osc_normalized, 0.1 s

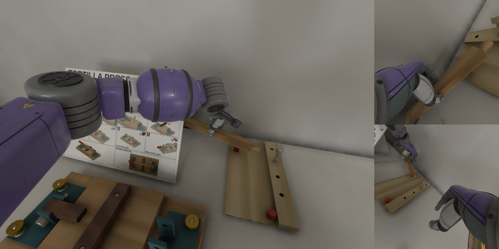R 440 -298 183, 0 0 -100, 97 26 0, 17, tips 15 24 125, 15 69 126, 6 43 74, -10 40 66. L 663 49 68, 10 24 -97, -93 38 -1, 23, tips 16 -27 124, 23 -65 125, 7 -65 125, -10 -42 56. Base. Camera 179 22 443, 78 20 -59, 25 -97 0

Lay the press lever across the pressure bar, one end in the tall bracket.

[0.000, 0.000, 0.000, 0.000, 0.000, 0.000, 0.64, 0.000, 0.000, 0.000, 0.000, 0.000, 0.000, 0.000, 0.000, 0.000, 0.000, 0.000, 0.000, -0.088, -0.002, 0.043, 0.002, -0.004, -0.160, 0.82, 0.000, 0.000, 0.000, 0.000, 0.000, 0.000, 0.000, 0.000, 0.000, 0.000, 0.000, 0.000, 0.000, 0.000, 0.000]
